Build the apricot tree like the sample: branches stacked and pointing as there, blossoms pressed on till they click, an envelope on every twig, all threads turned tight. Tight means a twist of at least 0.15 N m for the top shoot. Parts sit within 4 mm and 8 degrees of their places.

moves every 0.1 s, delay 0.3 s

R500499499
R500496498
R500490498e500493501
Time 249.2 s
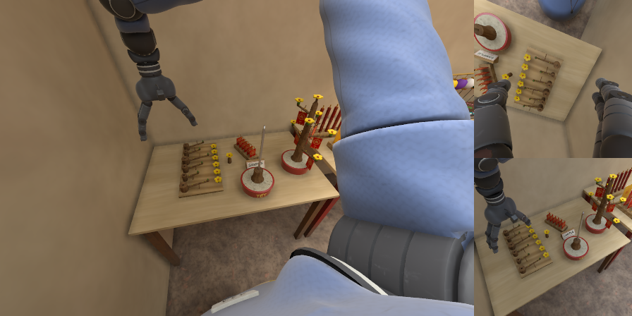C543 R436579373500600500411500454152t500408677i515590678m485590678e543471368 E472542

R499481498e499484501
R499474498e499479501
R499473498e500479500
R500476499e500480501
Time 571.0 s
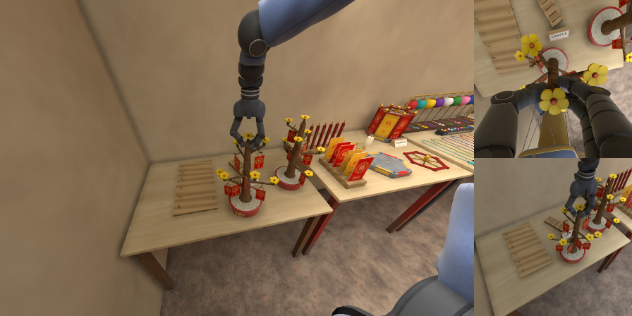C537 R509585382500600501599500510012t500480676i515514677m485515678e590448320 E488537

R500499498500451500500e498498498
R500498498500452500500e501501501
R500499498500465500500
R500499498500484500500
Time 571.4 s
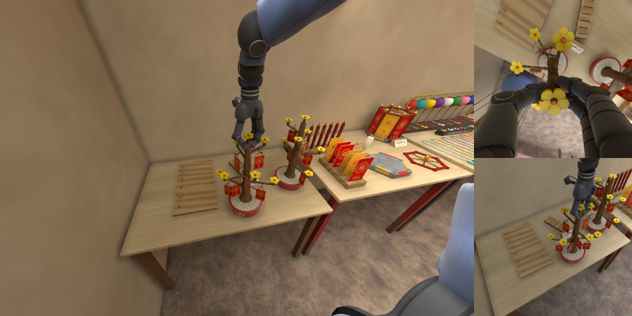C537 R509585382500600501567499574012t500480676i515514677m485515678e587446318 E488537

hold
hold
R500498498t500515494i500490496m500488496e505506506
R500497498t500504499i500498499m500497499e509509508
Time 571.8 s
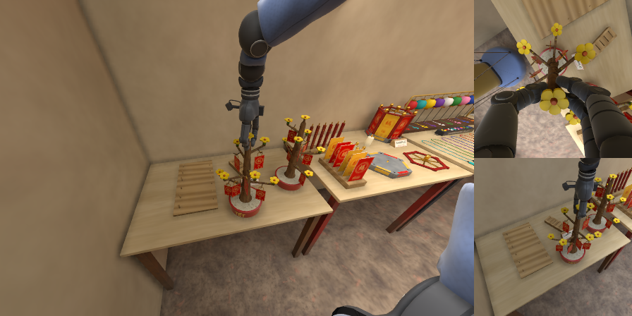C537 R509585381500600501532499595012t500480676i515514677m485515678e587445318 E488537

R500494499500500500500t500499500i500501500m500501500e510508507
R500490498t500498500i500502500m500502500e509507505
R499486498t500497499i500503499m500503499e509505503
R499484498t500495500i500506500m500507500e509505503
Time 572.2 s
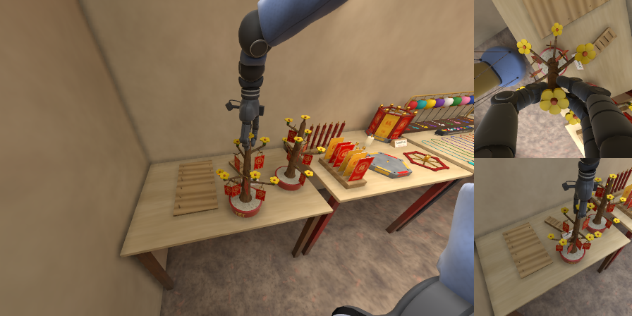C537 R509585381500600501532499595014t500479676i515515678m485516678e590447319 E488537

R498480499t500487500i500517500m500516500e511506503
R499476500t500480500i500523500m500522500e513509505
R499471500t500475500i500526500m500526500e516511506
R499469499t500483500i500518500m500519500e516513508
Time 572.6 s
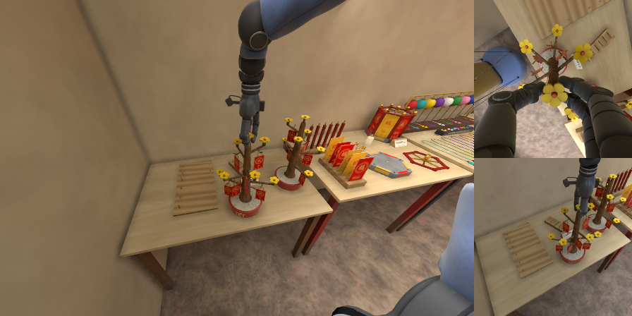C537 R509580381500600501532499595025t500474676i515521677m485521678e594449320 E488537

R499471498e513512508
R499476498e508510508
R498483499e503505505
R498489499
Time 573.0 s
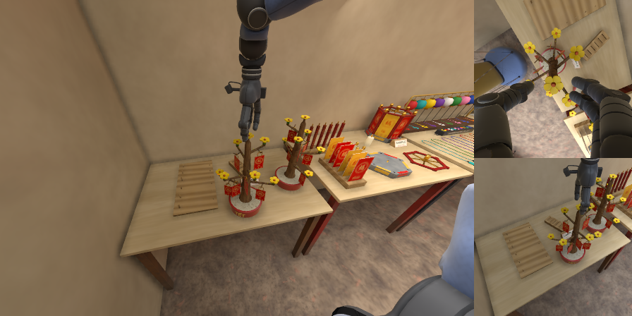C537 R509568382500600501532499595076t500449676i515548678m485548678e601453322 E488537

R499494498
R499497498
hold
hold
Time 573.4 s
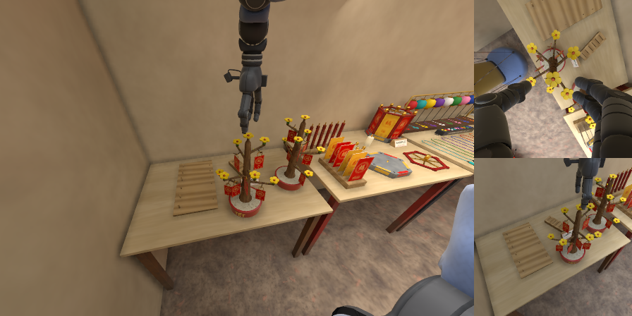C537 R509562381500600501532499595079t500448676i515550678m485550678e602454322 E488537

hold
R491500482500515500500t500504500i500496500m500496500e506509508
R483501465500530500500t500505500i500495500m500495500
R483503460500537500500t500505500i500495500m500495500
R488506462500538500500t500505500i500495500m500495500
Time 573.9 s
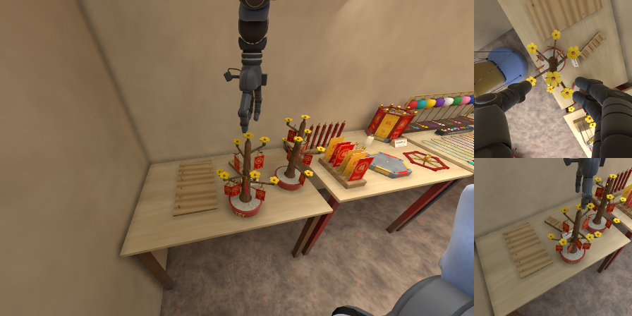C537 R509562381500600501535499594079t500448676i515550678m485550678e602455323 E488537

R500512470500538500500t500505500i500495500m500495500e514512506
R513518479500538500500t500501500i500499500m500499500e521516505
R524523486499539501500t500506499i500496499m500495499e530521504
R532528490499539501500t500502500i500498500m500498500e535525504
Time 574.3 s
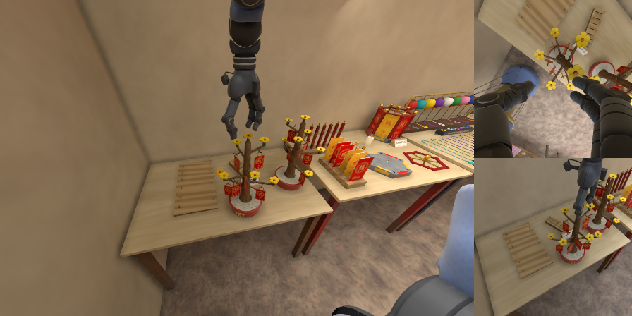C537 R503564367501600501573499568068t500454676i515545678m485545678e604457325 E488537

R535529492500538500500t500506500i500495500m500495500e536526503
R535529492500538500500t500499501i500500501m500500501e535527501
R534529492500538500500m500501500e535527499
R535529493500538500500t500498500e535528497
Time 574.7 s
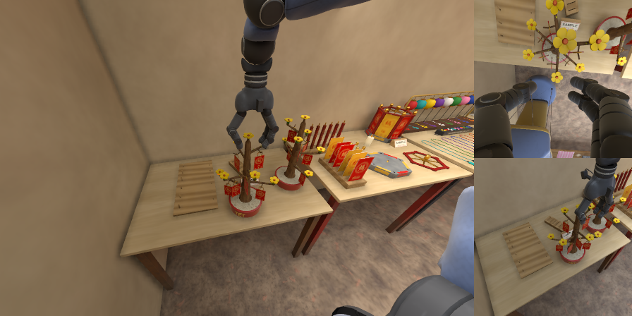C537 R514575360500600501599500511059t500459676i515540677m485540678e619468327 E488537

R535529493500538499500e534529497
R534529493500538499500e532529496
R528529498500538500500e527527498
R522529504500539500500e520525502
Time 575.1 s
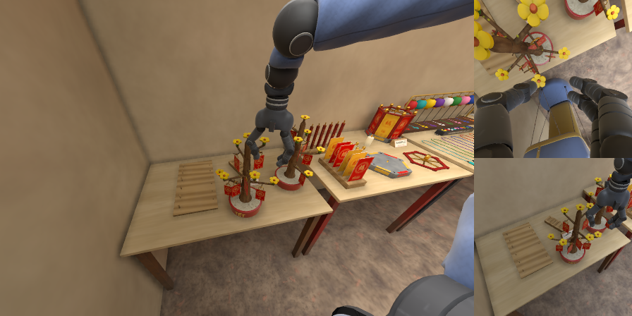C537 R529588357500600501590501456059t500458677i515540678m485540678e633479325 E488537

R511529513500538499500e507522511
R501530521500538499500e496519518
R493530527501538499500e489516523
R490528529501536500500e486515524
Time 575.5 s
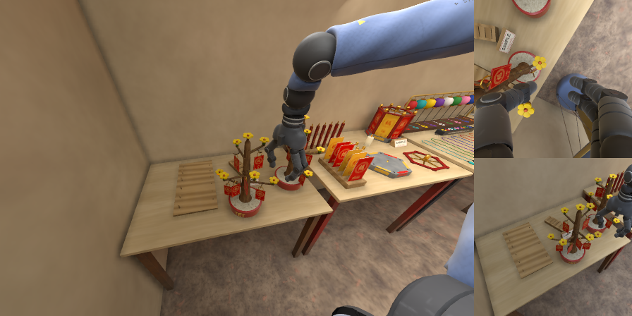C537 R541601358499600500552500415060t500458676i515540678m485541678e640489327 E488537

R493517520501523500500
R497505507501509500500
hold
hold
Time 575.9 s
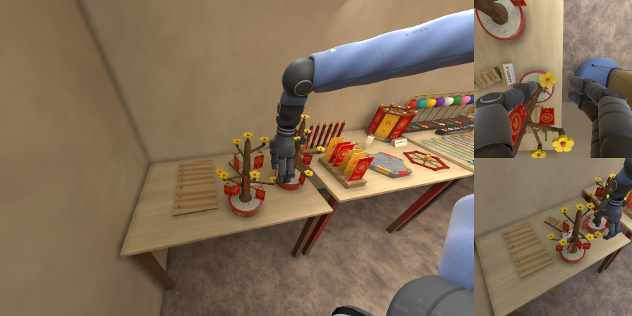C537 R539614370500600500502500400060t500458676i515540678m485541678e635494336 E488537

hold
hold
R499499500
R499499500
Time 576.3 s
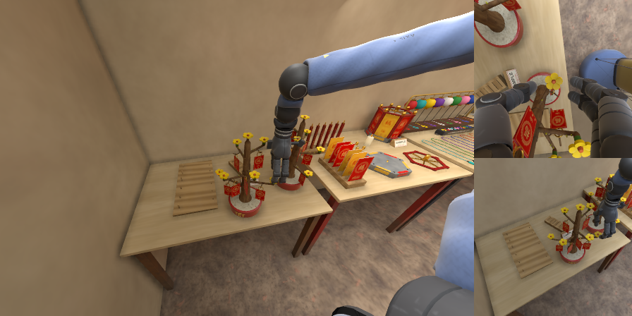C537 R538614370500600500498500400060t500458676i515540678m485541678e635494336 E488537

hold
hold
R499508498t500503500i500496500m500497500
R499516497t500512500i500488500m500488500
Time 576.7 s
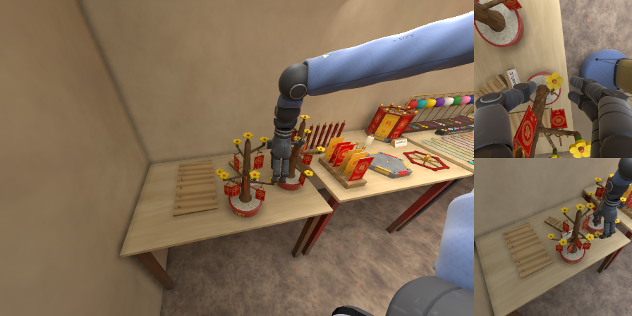C537 R538615371500600500499501400060t500458676i515540678m485541678e635494336 E488537

R499520498t500512500i500488500
R499517498t500512500i500488500m500488500
R499510498t500507500
Rt500503499i500497499m500497499
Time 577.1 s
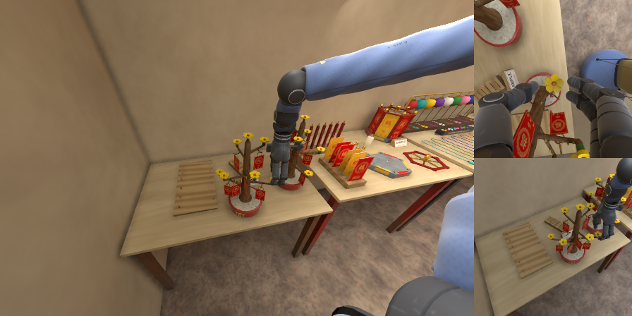C537 R538620370500600500499500400041t500468677i515531678m485532678e634497338 E488537

Rt500505498i500496498m500497499
R499499499t500507498i500494498m500496499
hold
Rt500507498i500493499m500496499
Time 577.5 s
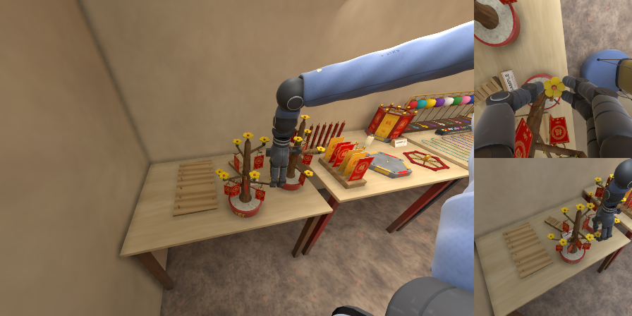C537 R538623370500600501499501400031t500472676i515527678m485526678e634499340 E488537

Rt500504499i500495499m500497499
hold
hold
hold
hold
R500499499
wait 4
R500499500500499500500
R500499501500498500500
R501498501500497500500
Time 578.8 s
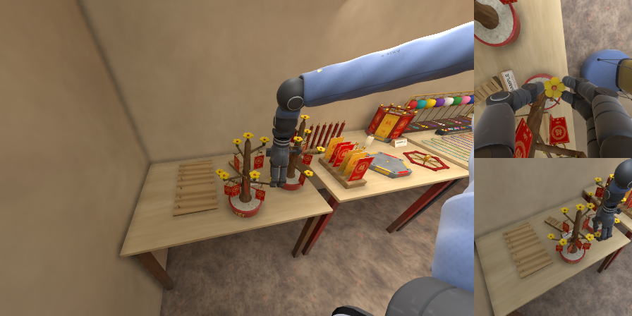C537 R538623370500600501499501400031t500473676i515526678m485526678e634499339 E488537

R500498501
R500499501500498500500e501499499
R500499500t500506498
Rt500505499
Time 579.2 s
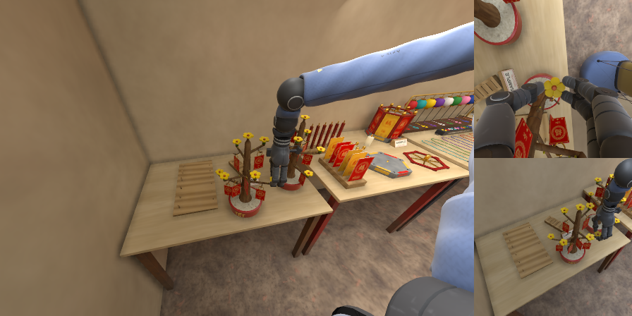C537 R539623371500600500502500400031t500473676i515526678m485526678e635499339 E488537

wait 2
R500498499t500502499i500498499m500499499
Rt500500499i500500501m500500501
Rt500499500i500502500m500502500
R499498499t500498500i500503500m500503500
Rt500496500i500504499m500504499
Rm500503500
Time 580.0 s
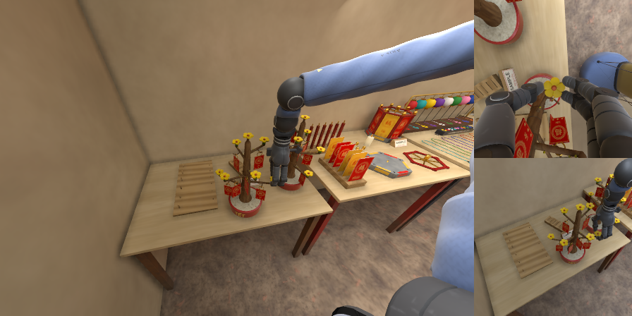C537 R539623371500600500503500400033t500472676i515527679m485527678e634498339 E488537

R500496498t500496500i500504500m500503500
R501481496500504500500t500490500i500510500m500510500
R502465493500509500500
R503456489501517500500m500507500e511484479
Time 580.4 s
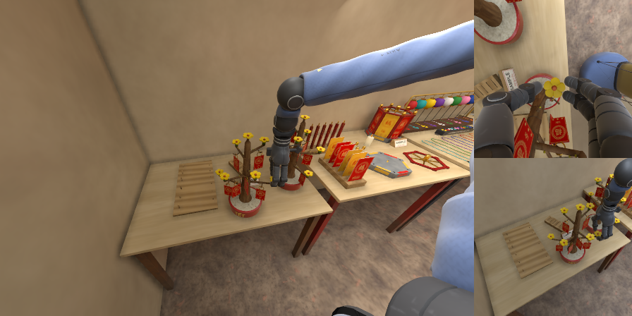C537 R539623371500600500503500400041t500468676i515531678m485530678e634498339 E488537

R500454485500524499500
R490457484500530499500
R477463486499534500500e488481497
R462472488499535500500e474479507
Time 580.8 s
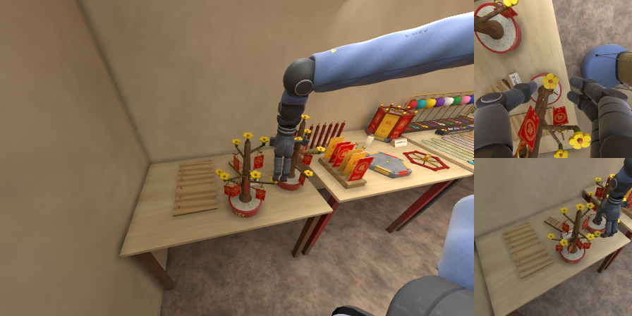C537 R540607368500600501480501402058t500459676i515540678m485539678e638491331 E488537

R450477489499535500500e462479515
R443480490500535500500e455480519
R442482491500534500500e455483519
R444487492500535501500e456488519
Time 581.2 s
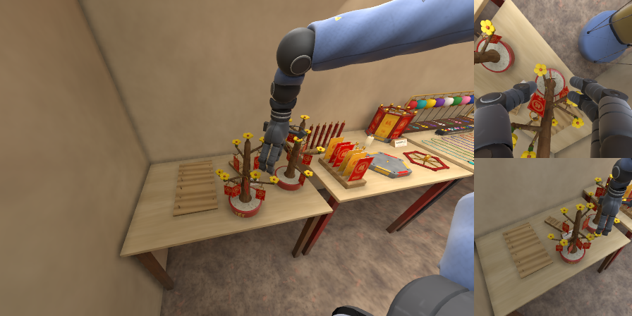C537 R526594363500600501435501424059t500459676i515540678m485540678e627482333 E488537

R448495495500535501500e458495520
R453508501500535501500e461504524
R458522506500535501500e463514528
R463535512500535501500e466523532
